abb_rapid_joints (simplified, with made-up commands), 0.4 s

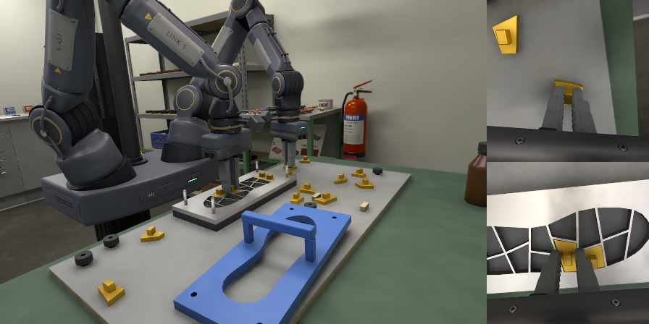R joints -25 41 7 106 -30 48 53, 400 -16 48, 0 0 -100, 0 -100 0, 17. L joints 16 24 11 119 -38 42 -85, 387 258 34, 0 0 -100, -95 31 0, 9. Torso joints 431. Base. Camera 831 -477 266, -62 74 -25, 77 63 -6
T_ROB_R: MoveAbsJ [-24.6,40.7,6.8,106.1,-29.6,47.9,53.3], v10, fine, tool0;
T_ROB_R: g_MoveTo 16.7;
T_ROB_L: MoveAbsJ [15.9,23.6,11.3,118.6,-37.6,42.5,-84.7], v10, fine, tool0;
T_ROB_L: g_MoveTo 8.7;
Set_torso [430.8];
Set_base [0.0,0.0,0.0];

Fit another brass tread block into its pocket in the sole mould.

T_ROB_R: MoveAbsJ [-24.5,38.2,7.6,105.6,-28.4,50.9,51.9], v50, fine, tool0;
T_ROB_L: MoveAbsJ [12.8,20.5,12.6,117.3,-34.0,47.5,-79.8], v80, fine, tool0;
T_ROB_L: g_MoveTo 0.0;
Set_base [0.1,0.0,0.0];
